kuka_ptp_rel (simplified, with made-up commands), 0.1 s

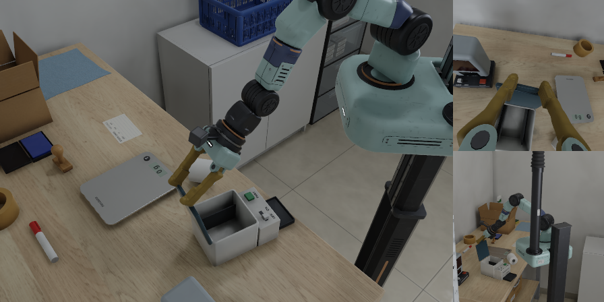R joints -31 54 100 -4 -20 2, 460 250 227, 60 39 -69, 55 -84 0, 39. Torso joints 989. Camera 344 747 796, 5 -73 -68, -100 -7 1

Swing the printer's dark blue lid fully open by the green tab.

PTP_REL {A1 0.04, A2 0.93, A3 -1.66, A4 -0.36, A5 0.57, A6 0.30}
GRIP(31.0)
